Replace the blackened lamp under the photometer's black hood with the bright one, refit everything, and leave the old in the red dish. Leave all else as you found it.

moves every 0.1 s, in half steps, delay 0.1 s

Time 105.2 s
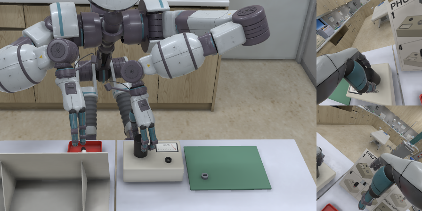C535 R446736552500600501524501403119t521486652i530630654m506630655e334728584 L498766573498600500441499581057t522481653i529403655m506403655e591670621

L500500500502428494500
L497500501502468494500
hold
hold
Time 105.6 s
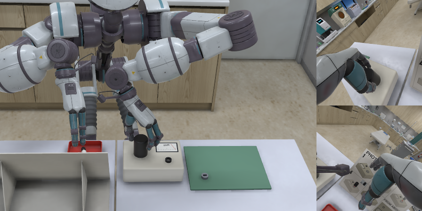C535 R446736552500600501524501403119t521486652i530630654m506630655e334728584 L498766573500600499413500549057t522481653i529403655m506403655e578670610

Lt500499500i500502500m500501500
Lt500495500i500505500m500505500
Li500506500
Lt500495500i500506500m500505500
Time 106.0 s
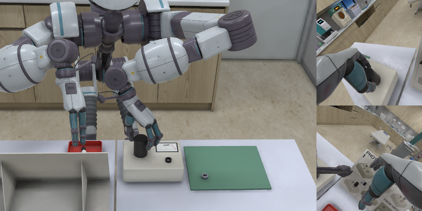C535 R446736552500600501524501403119t521486652i530630654m506630655e334728584 L498766573500600500413500550052t522479653i529406655m506405655e578670610

Lt500501500i500506500m500505500
Li500501500m500505500
Lm500505500
Lt500496499i500504499m500501499
Lt500489499i500509499m500502499
Lt501483497i500513497m500505498
L500500500500504500500t501482497i500514497m500506498
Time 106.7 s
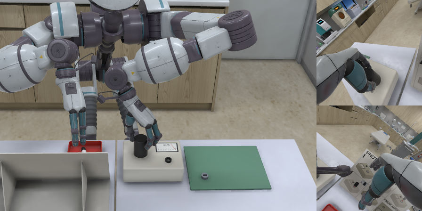C535 R446736552500600501524501403119t521486652i530630654m506630655e334728584 L498766573501600500413500550046t522477653i530410655m506411654e578670610

L499500502500538500500t501482497i500515497m500507498e527496522
L499500502501580503500e563494553
L499500504501606503500
L498500506499614502500e604512592
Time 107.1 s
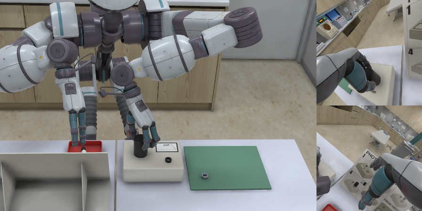C535 R446736552500600501525501403119t521486652i530630654m506630655e334728584 L498766573501600501437500578044t521476653i530411655m506412654e583669614

L498502506499610502500
L500500506499606504500e595526601
L500500506501596504500
L500500506501584504500e556516572
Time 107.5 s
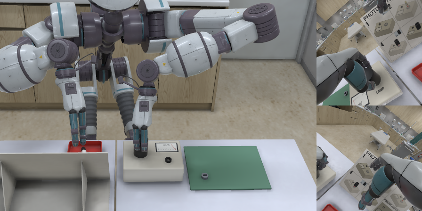C535 R446736552500600501525501403119t521486652i530630654m506630655e334728585 L498766573502600500510500599044t521476653i530411655m506411654e602673632

L500502506501576504500e532494555
L501500504501570504500e514478540
L501500504501562503500
L501500503501554503500
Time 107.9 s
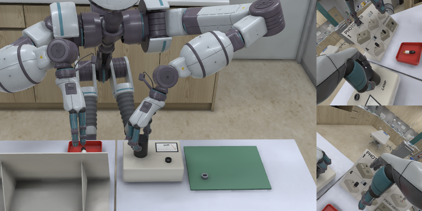C535 R446736552500600501524501403119t521486652i530630654m506630655e334728585 L498767574501600499560500580044t521476653i530411655m505411654e610671643

L501500503501552503500e515526507
L501500503502552501500e523562499
L503500503502554501500e527590494
L503500503502558501500t503483497
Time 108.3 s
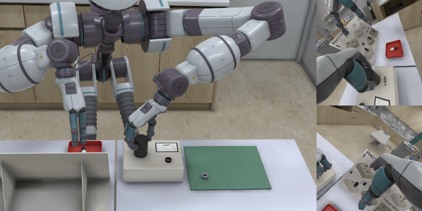C535 R446736552500600501524501403119t521486652i530630654m506630655e334728584 L498767574501600499588499548044t520476653i530411655m505411654e614681645

L503500503501560503500
L501500503502564501500
L504500501503572499500e485548457
L504500501503582499500
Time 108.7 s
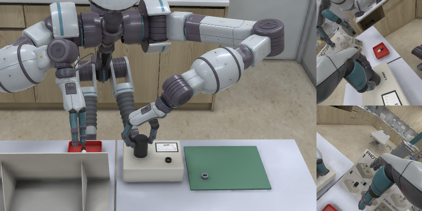C535 R446736552500600501524501403119t521486652i530630654m506630655e334728584 L498767574500600499600500510044t521476653i530411655m505411654e615691641

L504500501503594499500e458538429
L504500501503606499500e442528415
L504500499501612498500e431512411
L503500499501614498500
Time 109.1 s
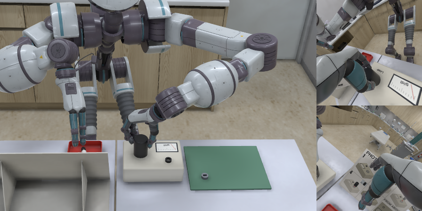C535 R446736552500600501524501403119t521486652i530630654m506630655e334728584 L499767574499600500582501443044t520476653i530411655m505411654e606699627

L503500499501614496500e415494415
L503500499501614496500t504482497e415472425
L503500497499612496500e417468434
L501500498499612496500e422444449
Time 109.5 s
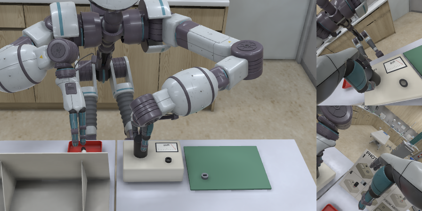C535 R446736552500600501524501403119t521486652i530630654m506630655e334728584 L499767574499600500504500400044t521476653i530412655m505412654e586698608

L501500498499614497500e418402462
L501500498499614497500e427406473
L501500498499584497500
L501500498499540497500
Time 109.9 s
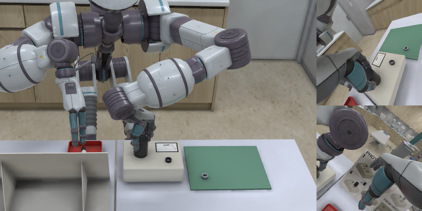C535 R445736552500600501524501403119t521486652i530630654m506630655e334727584 L499767573499600501438500422044t523477653i530412655m505412654e575684603

hold
hold
Lt502482497i499513497m501504499
Lt501491499i499506499m500502500
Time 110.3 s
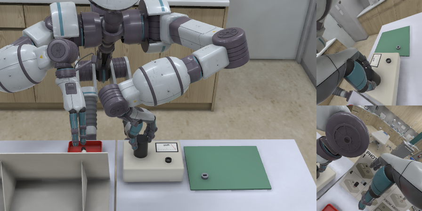C535 R446736552500600501524501403119t521486652i530630654m506630655e334728584 L499767573500600500431500428044t522477653i530412655m505412654e573683602

L503500499500496500500t500501500i501500500m499500500
L503500499500494500500i501500500m500499500
L500500500500492500500i500499500
L500500500500488500500t501500500m501499500
L500500500500484500500t501501500i500498500m500498500e505496504
